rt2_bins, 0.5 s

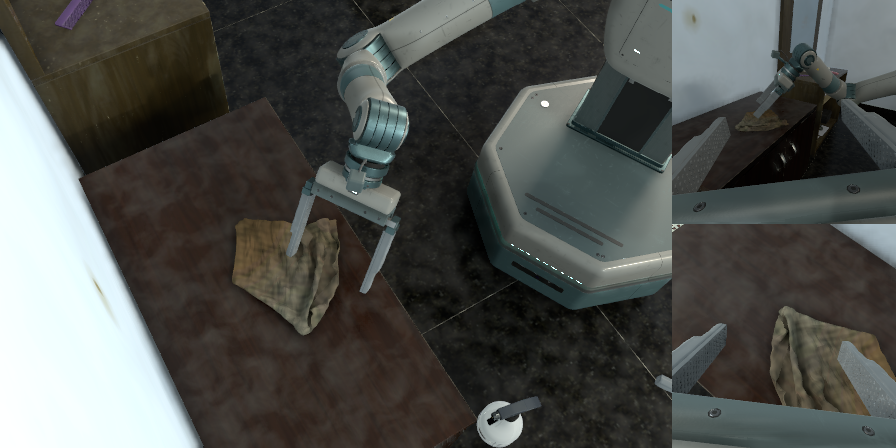R 737 -317 619, 61 6 -79, 10 -99 1, 128. L 630 176 807, 4 -100 -7, -98 -5 21, 128. Camera 1133 -57 1664, -40 -25 -88, -55 83 1

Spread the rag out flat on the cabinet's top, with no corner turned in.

0 131 104 89 112 127 128 159 128 128 128 128 128 128 0
